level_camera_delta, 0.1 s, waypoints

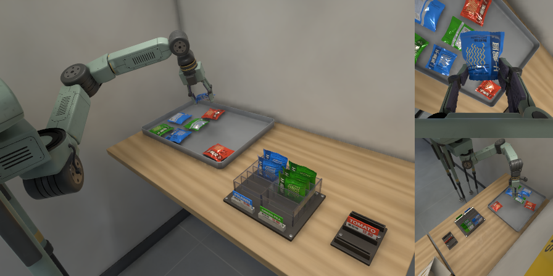R -71 430 1000, 20 96 21, 98 -18 -12, 57. Base. Camera 1438, -7 53 85, 99 12 0

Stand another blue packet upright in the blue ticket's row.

R518499461519550506499 B500500500
